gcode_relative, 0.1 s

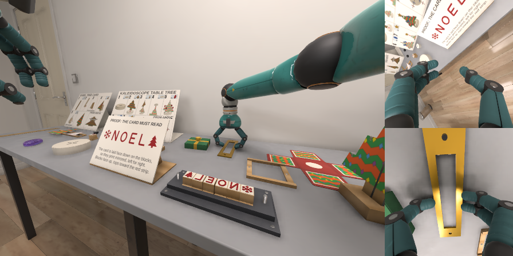R 679 -296 4, -3 -4 -100, -61 -79 5, 44, tips 0 -32 130, 12 29 131, -12 29 131. L 487 222 231, 55 -3 -84, -83 -13 -54, 40, tips 0 29 146, 12 -28 147, -12 -28 146. Base. Camera 190 -20 205, 96 -21 -21, -21 -98 0

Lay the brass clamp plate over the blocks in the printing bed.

T1 G91 G1 X0.0 Y0.0 Z1.6 A0.0 B0.0 C0.0 S29.7
T1 M100 (thumb) 0.0 1.0 0.0
T1 M100 (index) 0.0 -1.0 0.0
T1 M100 (middle) 0.0 -1.0 -0.9
T2 G91 G1 X0.0 Y0.0 Z0.0 A0.0 B0.0 C0.0 S40.8
